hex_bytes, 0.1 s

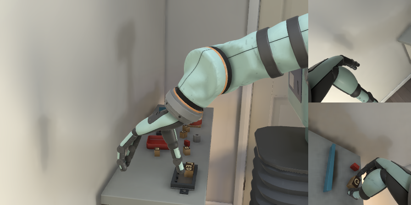R 124 489 1636, 0 100 0, -74 0 67, 22, tips 13 15 105, 13 63 106, 6 37 62. L -2 280 550, 0 100 0, 98 0 -20, 81, tips 13 10 103, 18 -89 104, 3 -90 105. Base. Camera 513, 0 28 96, 100 0 0

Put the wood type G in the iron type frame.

800800800800800800C4A8018238007FF7D2800800800800800800800800800800000800800800800800800800800800800800800
